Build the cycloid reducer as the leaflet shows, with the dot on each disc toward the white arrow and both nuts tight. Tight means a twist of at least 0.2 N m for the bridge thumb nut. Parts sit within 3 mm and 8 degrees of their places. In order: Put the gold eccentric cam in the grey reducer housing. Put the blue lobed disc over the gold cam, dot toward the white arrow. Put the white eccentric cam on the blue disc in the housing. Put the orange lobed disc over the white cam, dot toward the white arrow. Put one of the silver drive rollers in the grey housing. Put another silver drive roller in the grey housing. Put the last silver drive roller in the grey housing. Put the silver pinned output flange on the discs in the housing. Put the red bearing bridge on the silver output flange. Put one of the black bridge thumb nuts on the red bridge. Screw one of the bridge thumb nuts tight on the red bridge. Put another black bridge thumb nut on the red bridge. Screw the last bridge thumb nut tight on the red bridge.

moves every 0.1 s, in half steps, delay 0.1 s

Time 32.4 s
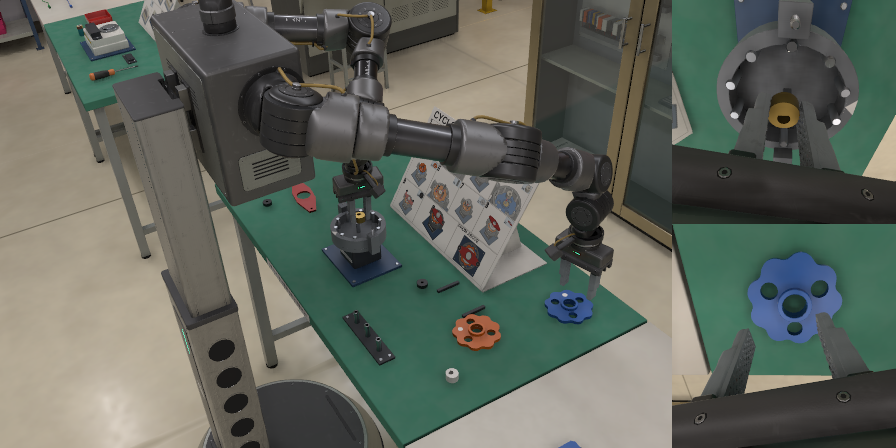C536 R600761534500600500434500575056e553657511 L484744591497599510405500470025e497644635

hold
hold
hold
L495500503
L492500505500504500500
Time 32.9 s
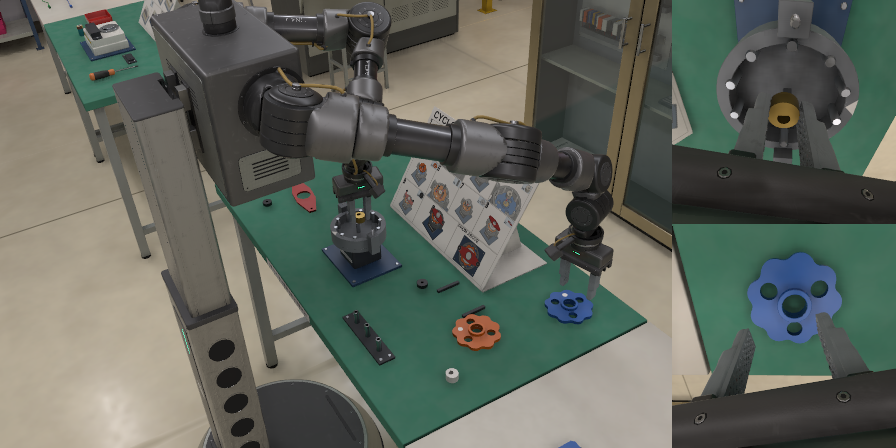C536 R600761534500600500434500575056e553657511 L484744591497599510405500470025e497644635

hold
hold
hold
L499500498
L498504501
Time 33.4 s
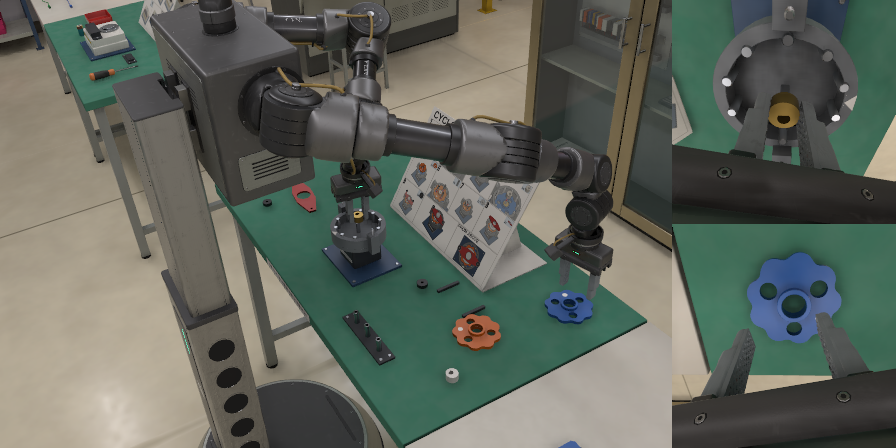C536 R600761534500600500434500575056e553657511 L483744592497599510404500471025e497644635

L498508501
L498508501
L499508498
L500508500
L500506500
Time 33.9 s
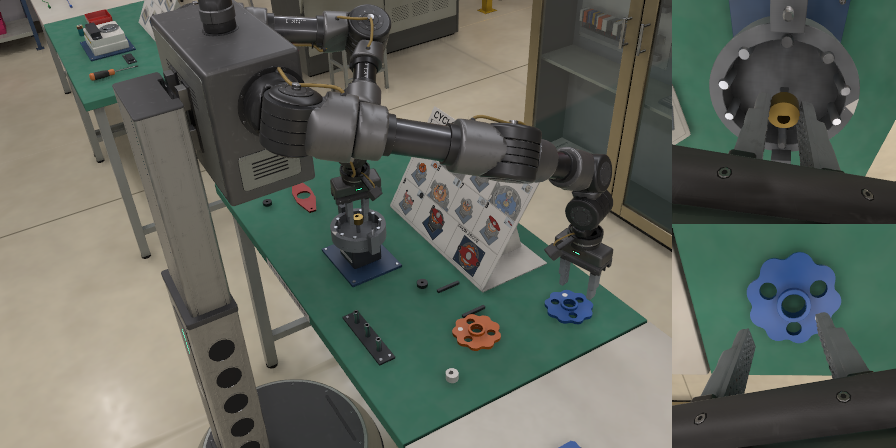C536 R600761535500600500434500575056e553657511 L483746592497599510404500471025e497645635

L498504501
L497502499
hold
L501500497
L503500501
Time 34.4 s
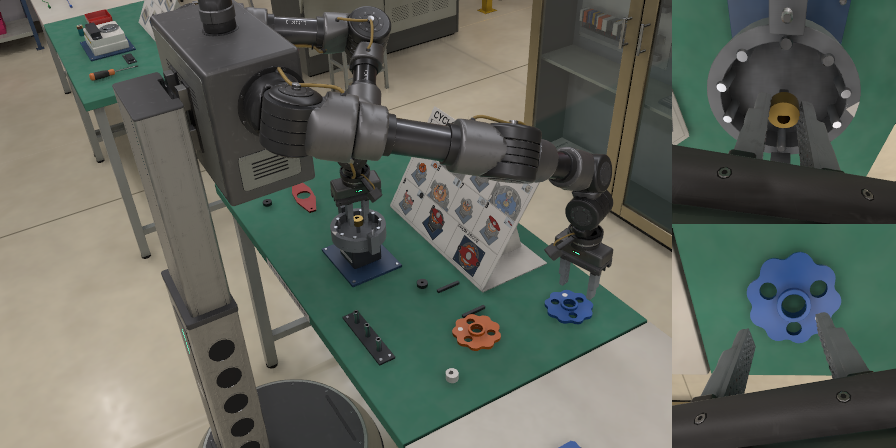C536 R600761534500600500434500575056e553657511 L483746592497599510404500471025e496646635

hold
L500502504
hold
L498504501
L497508499
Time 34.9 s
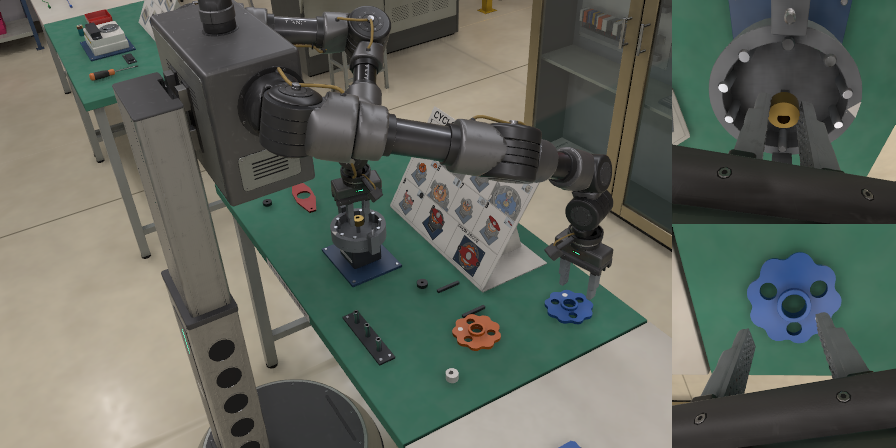C536 R600761534500600500434500575056e553657511 L483746592497599510404500471025e496646635

L497512499
L500500500
L498500501
hold
hold
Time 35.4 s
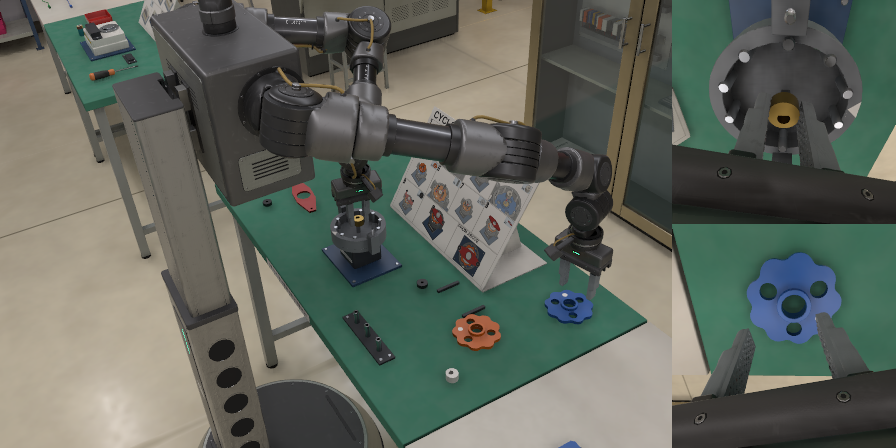C536 R600761534500600500434500575056e553657511 L483746592497599510404500471025e496646635

hold
hold
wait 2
L501500497500496500500
L498500497500490500500
L498500497498488501500
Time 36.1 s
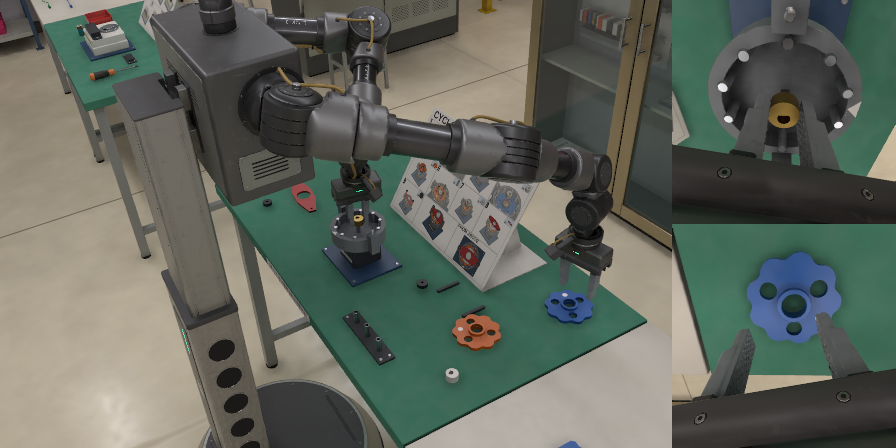C536 R600761535500600500434500575056e553657511 L483747592497599510404500471025e496646635

L497498499
L496498500498500501500
L498500501500508500500
L501500502500514500500
L503500501500516500500
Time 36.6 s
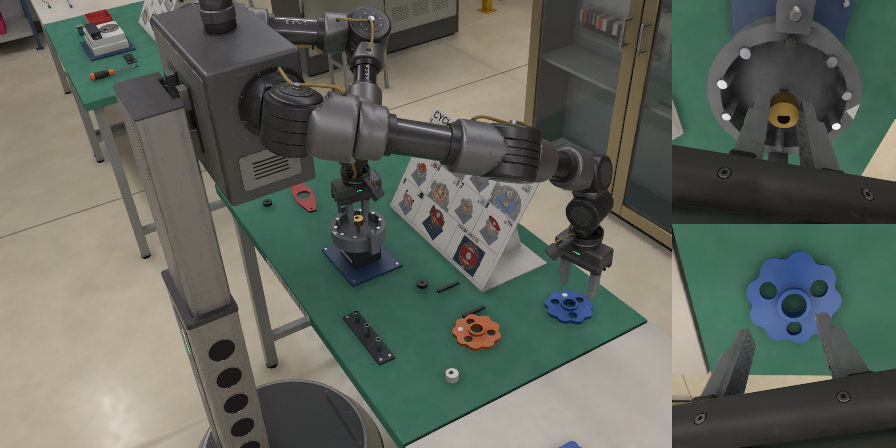C536 R600761535500600500434500575056e553657511 L483747592497599510405500468025e496647636

L503500498500514500500
L500500496500508500500
L500500496500500500500
L496500498500492500500
L494500499500488500500
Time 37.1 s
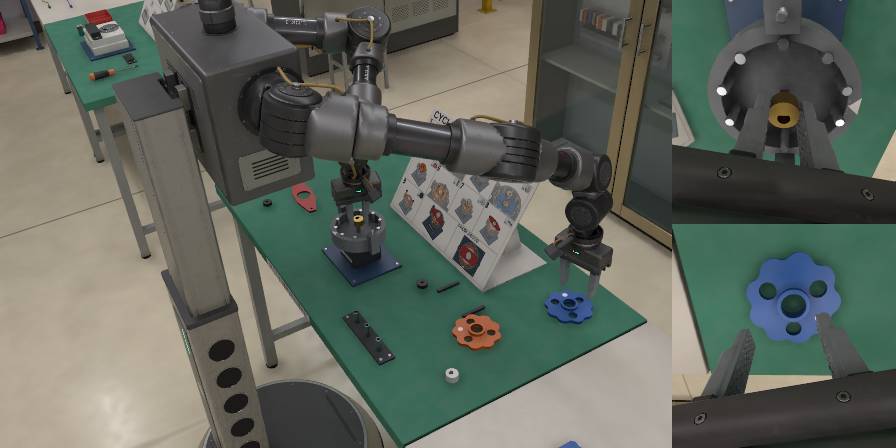C536 R600761535500600500434500575056e553657511 L483747592497599510403500476025e496646635

L497502499
L500504500
L500506500
L500508500
L500510500
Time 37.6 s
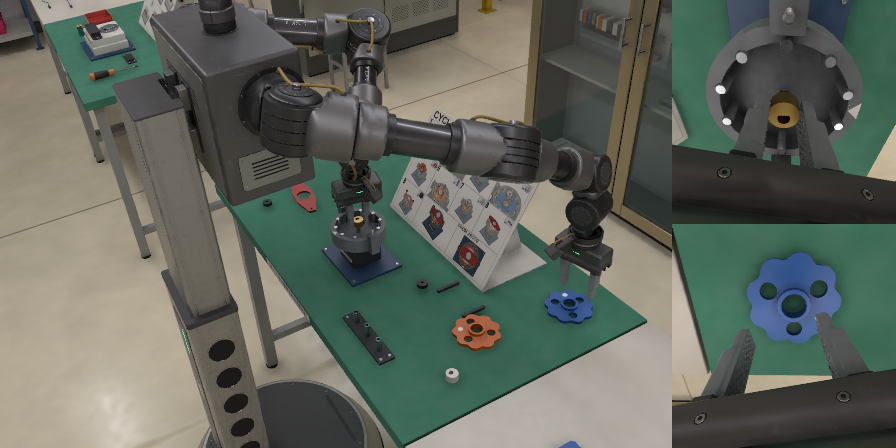C536 R600761534500600500434500575056e553657511 L483748592496599510404500471025e496647635

L500510500
L499510498
L499510498
L500510500
L500510500
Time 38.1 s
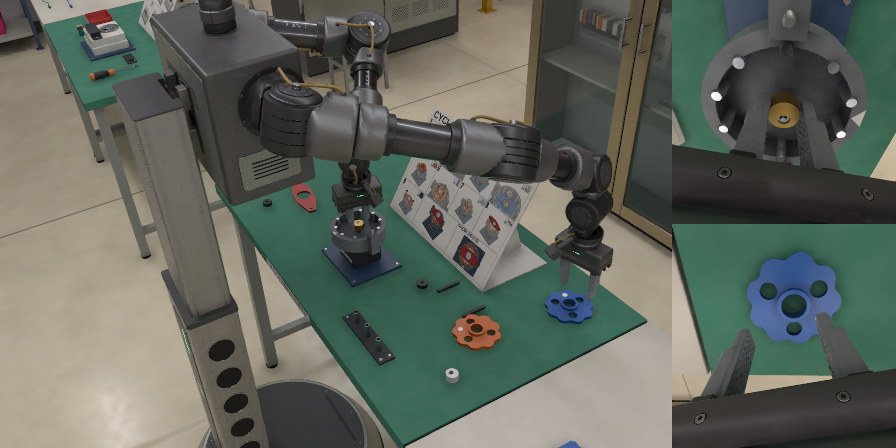C536 R600761534500600500434500575056e553657511 L483750592496599510404500471025e496649635

L500510500
L500510500
L500510500
L499508498e495518508
hold
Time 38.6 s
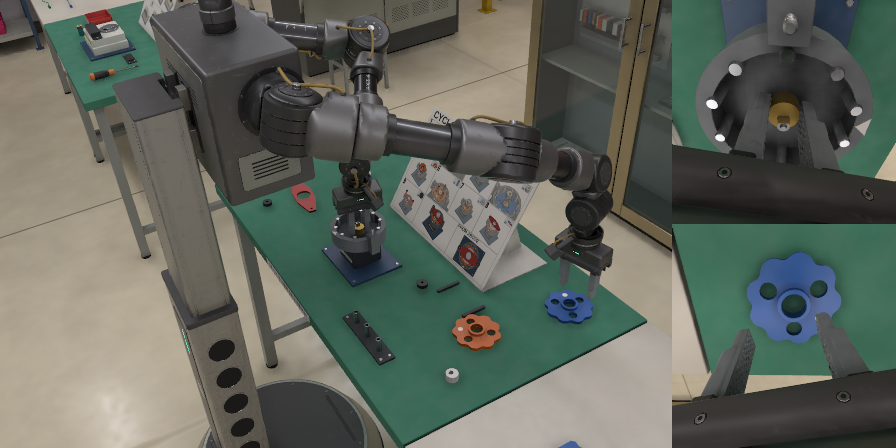C536 R600761534500600500434500575056e553657511 L483753592497599510404500471025e495651635

L500502500
L500500500
hold
hold
R497508502
R493520507
